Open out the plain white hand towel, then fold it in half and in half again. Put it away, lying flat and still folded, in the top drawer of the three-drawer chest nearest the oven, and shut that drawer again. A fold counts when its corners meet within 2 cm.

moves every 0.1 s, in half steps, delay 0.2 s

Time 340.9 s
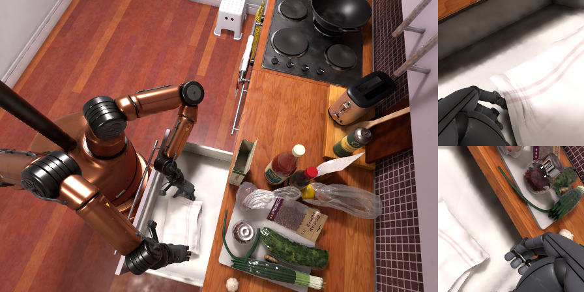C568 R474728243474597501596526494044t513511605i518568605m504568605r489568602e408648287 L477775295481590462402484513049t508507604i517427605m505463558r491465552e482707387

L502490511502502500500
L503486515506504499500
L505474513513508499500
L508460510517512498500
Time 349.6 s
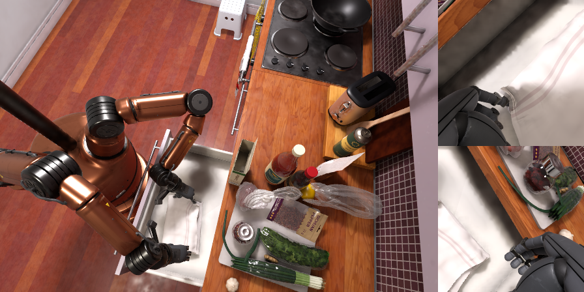C568 R474728243474597501596526494044t513511605i518568605m504568605r489568602e408648287 L478770294486598485402489516056t509507604i518413605m505463558r491465552e492693369

L502510500
L502512500
L506508499
L509502498
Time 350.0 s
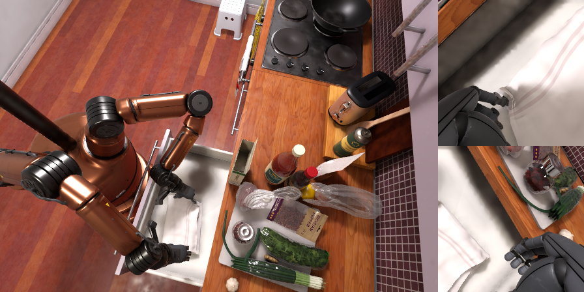C568 R474728243474597501596526494044t513511605i518568605m504568605r489568602e408648287 L478772294486598486402489516057t509507604i518412605m505463558r491465552e492694369

L511500498
L510500500
L508498500
L506498499
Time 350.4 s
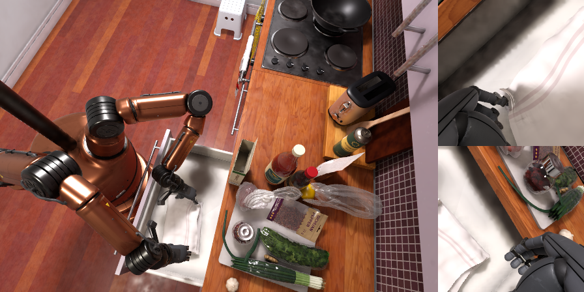C568 R474728243474597501596526494044t513511605i518568605m504568605r489568602e408648287 L480773293486598486402489516057t509507604i518412605m505463558r491465552e492694369

hold
hold
Lt502499500i499499499m500500503r500501502
L498494501t504487501i495512501m500500504r500501504
L497490503
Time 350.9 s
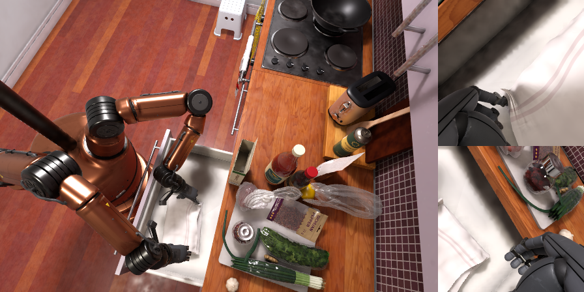C568 R474728243474597501596526494044t513511605i518568605m504568605r489568602e408648287 L481773293486598486402489516057t509507604i518412605m505463558r491465552e492694370

L501488513t502489500i497511500
L505490522t501491499i499509499
L511490525t500491499i500509499
L516488520t500495500i500509500
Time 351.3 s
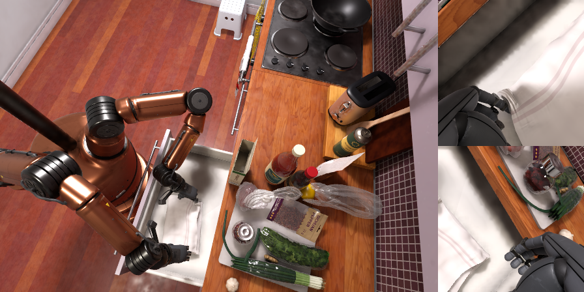C568 R474728243474597501596526494044t513511605i518568605m504568605r489568602e408648287 L481771295486598486402489516038t512494605i513425606m505463562r491466556e491692371

L525488508t500497500i500505500
L532488495t500501500i500501500
L534488485t501484497i502516497m500500499r500500498
L531492482t500498500i500501500m500501500r501500500
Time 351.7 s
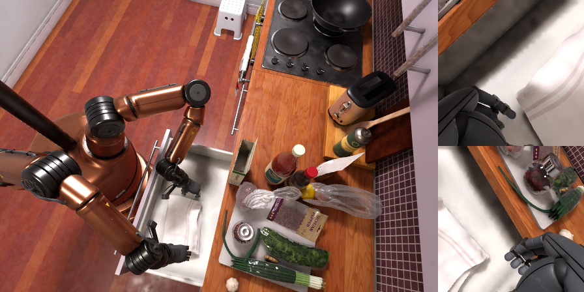C568 R474728243474597501596526494044t513511605i518568605m504568605r489568602e408648287 L485769298486598485402489516025t512487604i513435605m505463562r491466556e490687375

L525496481t501487498i501512498m500500499r500500499
L521498478t500506501i499493501m500500501r500500501
L519498482
L513498487e502506490
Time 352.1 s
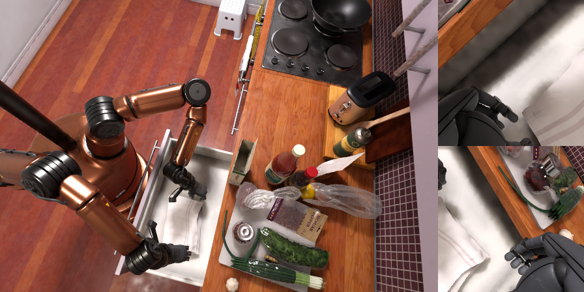C568 R474728243474597501596526494044t513511605i518568605m504568605r489568602e408648287 L492767295486598485402488516014t513479604i513442605m505464562r492466555e491685373

L506498491e501510496
L503500497e500508500
hold
hold
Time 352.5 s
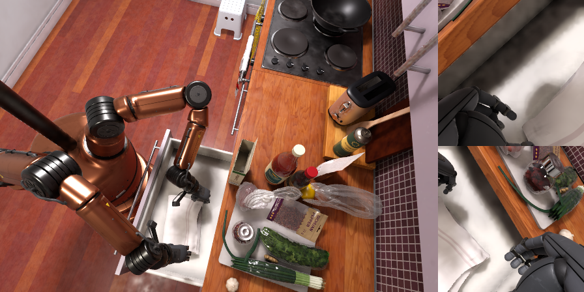C568 R474728243474597501596526494044t513511605i518568605m504568605r489568602e408648287 L495767292486598486402488516022t513484604i513437605m505463563r492466556e491686371

hold
L498506500
L496512499
L497516497
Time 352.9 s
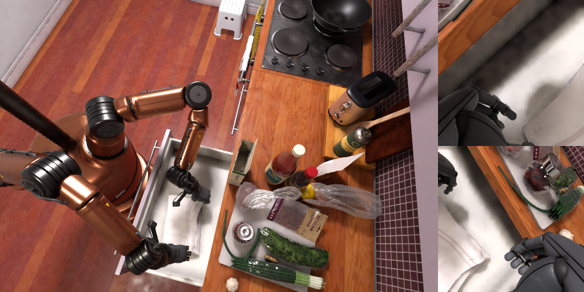C568 R474728243474597501596526494044t513511605i518568605m504568605r489568602e408648287 L495767292486598485402489516022t513485604i513437605m505463563r492466556e491686372

L497518497
L494516499
L492508500
L489502502
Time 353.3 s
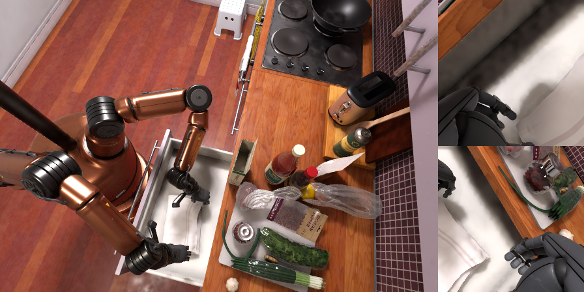C568 R474728243474597501596526494044t513511605i518568605m504568605r489568602e408648287 L494771291486598486402489516022t513485604i513437605m505463563r492466556e491689371

L487500503
L487500503
L489500502
L489500502
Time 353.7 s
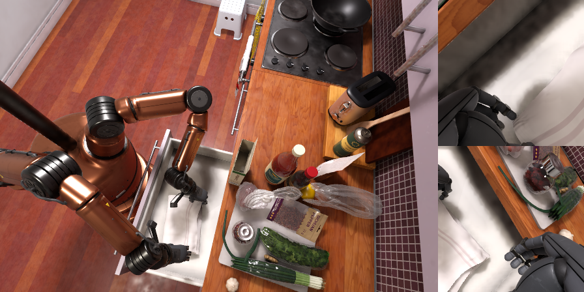C568 R474728243474597501596526494044t513511605i518568605m504568605r489568602e408648287 L492772291486598485402489517022t513485604i513437605m505463563r492466556e491691370

L491498502
hold
hold
hold
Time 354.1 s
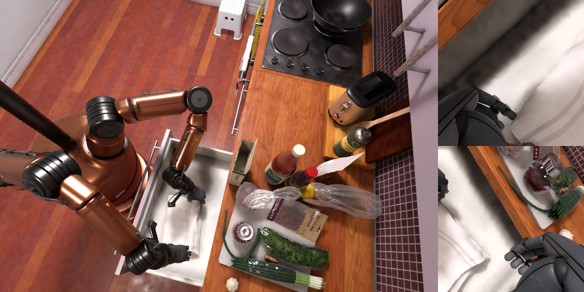C568 R474728243474597501596526494044t513511605i518568605m504568605r489568602e408648287 L490772292486598485402489516022t513485604i513437605m505463563r492466556e491691370

L500496500t500512500i500488500
L502490500
L502482500
L504472501
L504458501
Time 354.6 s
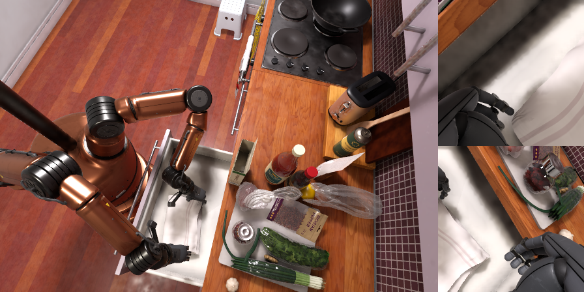C568 R474728243474597501596526494044t513511605i518568605m504568605r489568602e408648287 L490770292486598485402489516037t513494604i513426605m505463563r492466556e491690371

L501444504
L499434506502504500500
L498428508506506501500
L498420510512510503500
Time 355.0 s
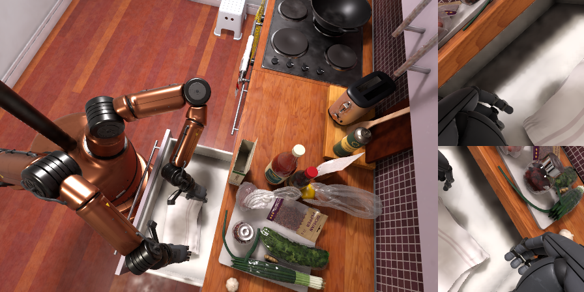C568 R474728243474597501596526494044t513511605i518568605m504568605r489568602e408648287 L491760292486598486402489517040t513497604i513425605m505463563r492466556e491682372

L495414513516516504500
L494412515517518506500e465408508
L494416515517516506500e461418508
L495428511513514505500e464432506
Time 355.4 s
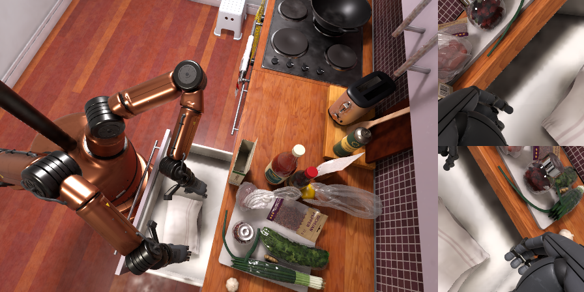C568 R474728243474597501596526494044t513511605i518568605m504568605r489568602e408648287 L490745295484599494404486523040t513497604i513425605m505463563r492466556e487663373

L496444509512512503500e470452505
L499468506
L500490502
hold
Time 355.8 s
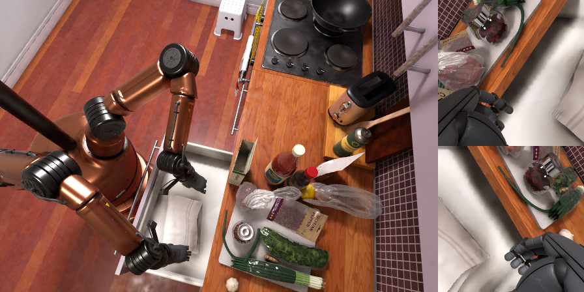C568 R474728243474597501596526494044t513511605i518568605m504568605r489568602e408648287 L489728298481598507408480532040t513497604i513425605m505463563r492466556e479648375

hold
R503522505
R508550510
R511574513
R513584513500502500500
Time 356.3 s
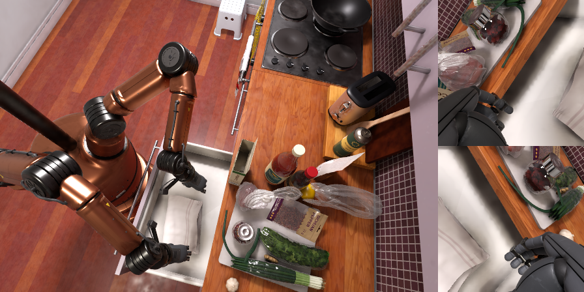C568 R475730243474597501597526494044t513511605i518568605m504568605r489568602e409649287 L489728298481598507408479532040t513497604i513425605m505463563r492466556e478648375

R513592515
R513590515
R511582513500502498500
R510570510
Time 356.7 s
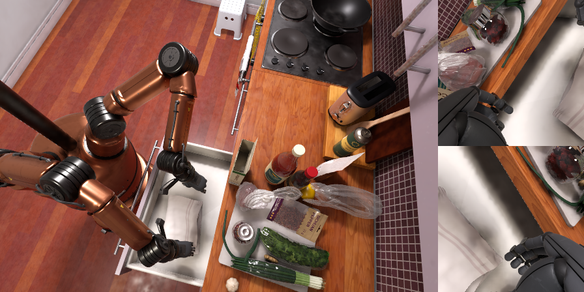C568 R477748246474597501596526494044t513511605i518568605m504568605r489568602e414659287 L489728298481598507408479532040t513497604i513425605m505463563r492466556e478648375

R505548505
R501534502500500500500
R500524500
R498524500
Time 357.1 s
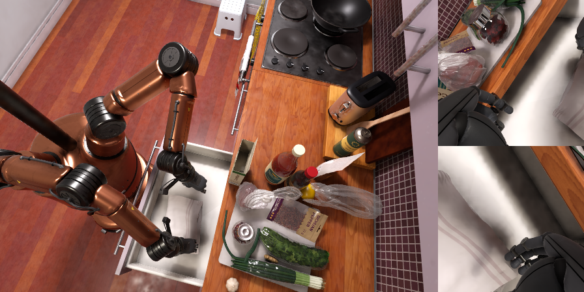C568 R480763249475597502596526493044t513511605i518568605m504568605r489568602e417670286 L489728298481598507408479532040t513497604i513425605m505463563r492466556e478648375

R500520500
R500514500
R500508500e498502491
hold
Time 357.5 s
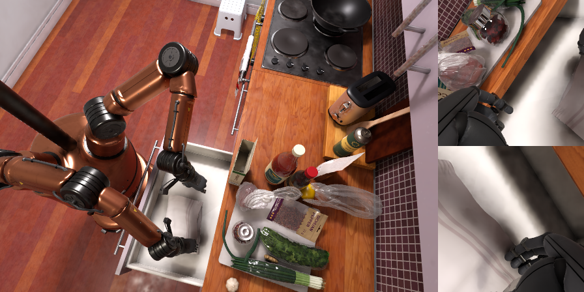C568 R479768249474597502596526493044t513511605i518568605m504568605r489568602e417674285 L489728298481598507408479532040t513497604i513425605m505463563r492466556e478648375

hold
hold
R498490500t500504500i500496500m500496500r500496500
R498478500t500506500i500497500m500499500r500494500
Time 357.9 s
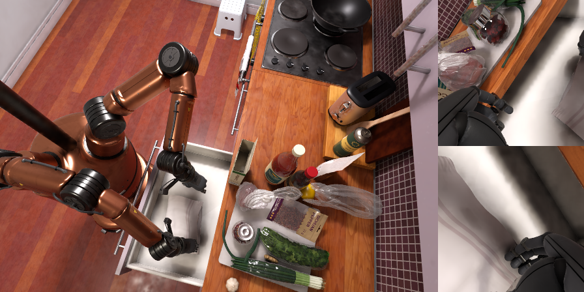C568 R480769249475597502596525493044t513511605i518568605m504568605r489568602e417674284 L489728298481598507408479532040t513497604i513425605m505463563r492466556e478648375

R498466500t500504500i500496500m500497500r500497500
R496454499t500507499i500497500r500495500
R481432494499502496500t499500500i499500500m499500500r500499500
R464408486498506489500t500499500i499500500m500499500r500501500
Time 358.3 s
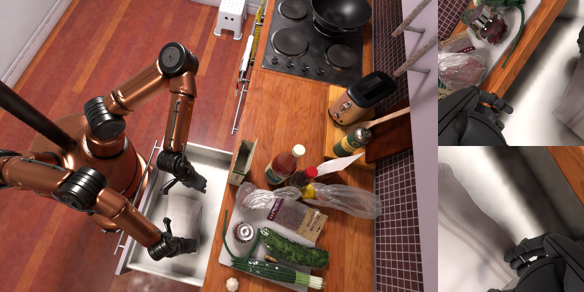C568 R479765248475597502596525493037t513515605i518565605m504566605r489563602e417671284 L489728298481598507408479532040t513497604i513425605m505463563r492466556e478648375

R455398481499508487500i500501500
R457402482498506489500i501500500
R463416483498504491500
R472436487499504494500
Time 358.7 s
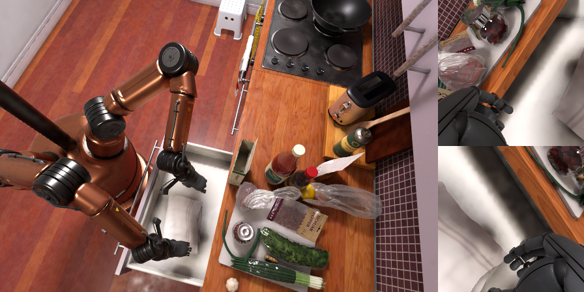C568 R473747246481598502598519489036t513516604i517564605m503564605r489563603e410652285 L489728298481598507408479532040t513497604i513425605m505463563r492466556e478648375

R485464494501502496500
R494488499
hold
hold
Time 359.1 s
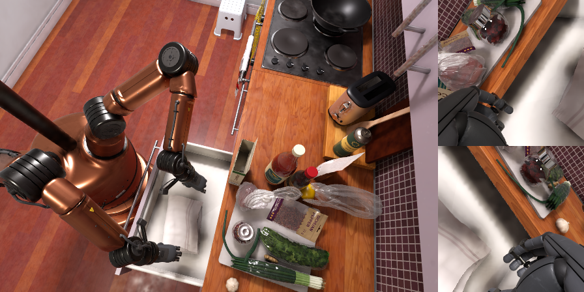C568 R467733243487599502598513486036t513515604i518564605m504564605r489564603e402640285 L489728298481598507408479532040t513497604i513425605m505463563r492466556e478648375

L496520501493496503500t500494500i500505500
L491546504487492503500
L488568507481488502500t500494500i500505500
L484580509477486503500t500496500i500505500e525582526
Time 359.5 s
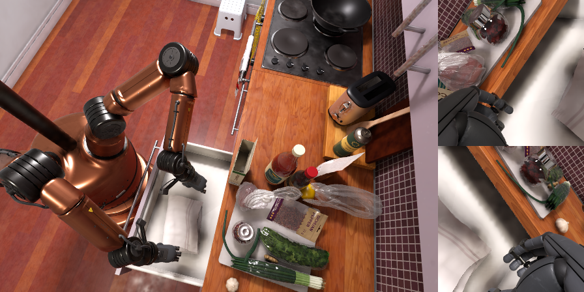C568 R467733243487599502598514486036t513515604i518564605m504564605r489564603e402640285 L489730298480598505407479531039t513496604i513426605m505463563r492466556e479649375

L482586508474484504500t500501500i500501500e524602538
L482588508474484504500t501490499i501511499m500500499r500500499e516612537
L484584507477486503500t500498500i500502500m499500500r500500499e506612534
Re497498495 L485576505479488503500t501486498i501514498m500500499e496608536
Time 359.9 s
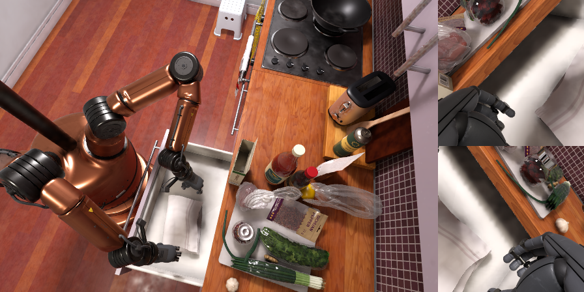C568 R467734243486599502598514486036t513515604i518564605m504564605r489564603e402640285 L486747299478597487405481525030t513490604i513432605m505463563r492466556e484665381

L487564503483488502500t499502500i499496500m500500501r500500501
L491554502487490501500m500500501r500500501
L494548501487494501500m500500501
L494544499489494502500
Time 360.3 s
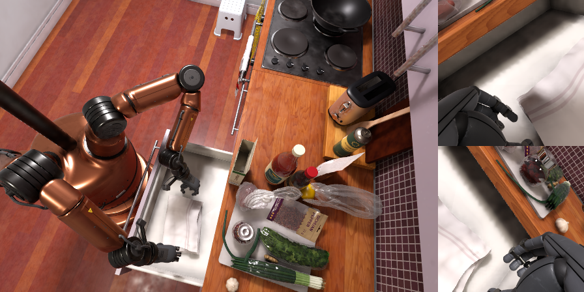C568 R467734243486599502598514486036t513515604i518564605m504564605r489564603e402640284 L482763299477593470403482518017t513481604i513441604m505463562r492466555e484688389

L496530493494496501500m500500499
L495516487496498499500
L496506483
L496504483
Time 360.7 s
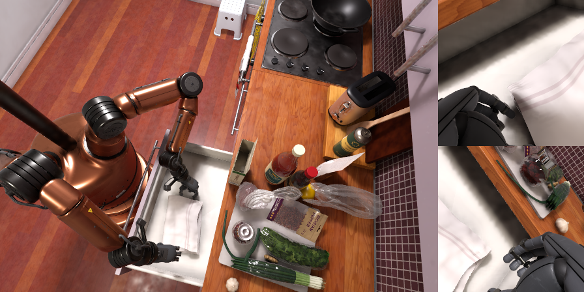C568 R467734243486599502598514486036t513515604i518564605m504564605r489564603e402640284 L481772299478590462403482515026t512487604i512433605m505463563r492466556e481700391

L497506487499500494500
L495510495498500489500e492534500
L494510499498500491500e460578524
L498504500497500495500e430610537
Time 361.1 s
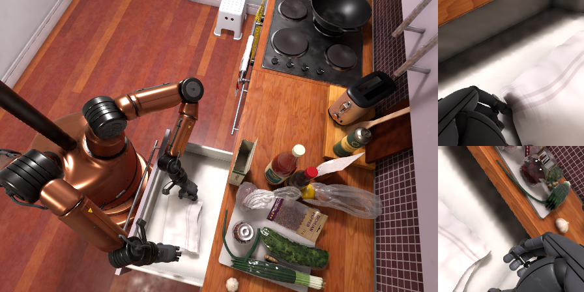C568 R467734243486599502598514486036t513515604i518564605m504564605r489564603e402640284 L480774295480590461402484515027t512487604i512433605m505463562r492466556e482705389

L501500502e443578526
L501500502500500498500
hold
hold
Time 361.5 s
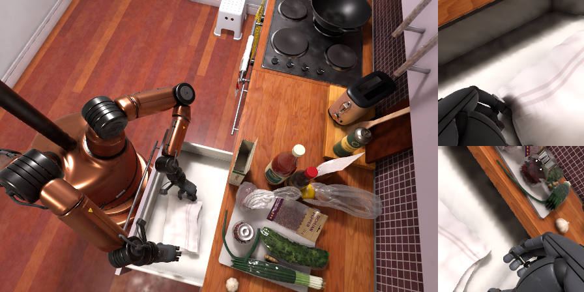C568 R467734243486599502598514486036t513515604i518564605m504564605r489564603e402640284 L480775295484590460402489515027t512487604i512433605m505463562r492466556e471722394

L498500500e481526504
L500502500e464546506
L500502500e472534504
hold
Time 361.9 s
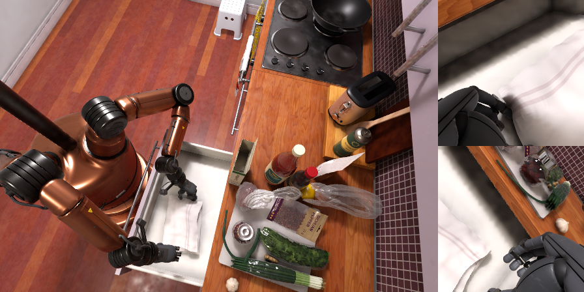C568 R467734243486599502598514486036t513515604i518564605m504564605r489564603e402640284 L480775295484590460402490515027t512488604i512433605m505463562r492466556e470724394

hold
Lt499509500
Lt498515500
hold
